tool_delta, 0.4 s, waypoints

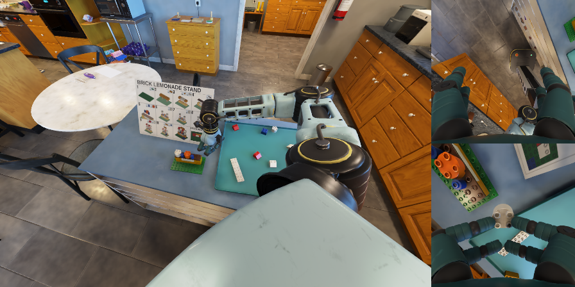R -18 547 387, 0 100 0, 62 0 78, 20, tips 19 -18 109, 19 18 110, -19 9 104, -19 -10 105. L -465 82 -81, 0 100 0, 75 0 66, 112, tips 19 66 131, 19 -66 131, -19 -66 131, -19 66 131. Base. Head -41 52. Camera 646, 0 79 61, 100 0 0

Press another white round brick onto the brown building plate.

R528456509500500442485t500506497i500490494m500501500r500500500 L500500500500500500500 B500500500 E501500
